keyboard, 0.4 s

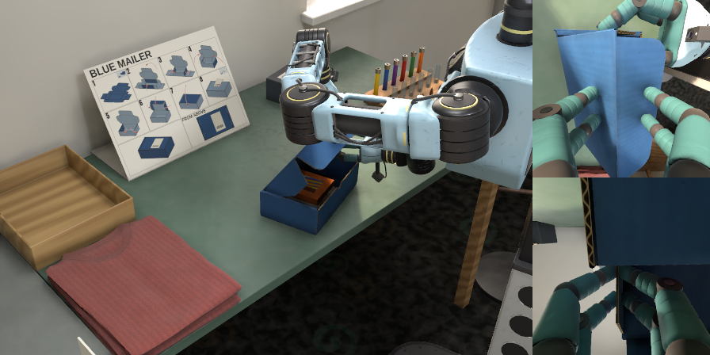R 175 892 1414, -86 14 50, -51 -1 -86, 0, tips 19 -10 129, 19 3 129, -19 6 130, -19 -8 131. L 139 823 1343, 16 98 -9, 85 -18 -49, 50, tips 18 33 131, 19 -33 131, -19 -33 131, -19 33 131. Base. Camera 1807, 0 58 82, 100 0 0

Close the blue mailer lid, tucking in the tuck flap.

R> thumb 0 -13 5 index 0 19 9 middle 0 22 12 ring 0 -27 16 L> ring 0 1 1
